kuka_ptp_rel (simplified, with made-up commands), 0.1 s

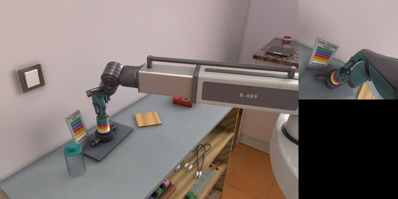R joints -2 89 151 -25 -62 46, 779 -35 1006, 0 0 -100, 79 -61 0, 20, tips 19 31 122, 25 61 122, 7 69 124, -8 29 65, -17 31 57. Torso joints 713. Base. Camera 328 713 1535, 27 -83 -48, -95 -31 -1

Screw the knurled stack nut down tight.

PTP_REL {A1 0.32, A2 -0.02, A3 -2.3, A4 1.12, A5 0.97, A6 -2.24}
GRIP(20.6)
SET_middle({middle_x 0.2, middle_y 1.2, middle_z 0.3})
SET_ring({ring_x 0.0, ring_y 0.0, ring_z -1.7})
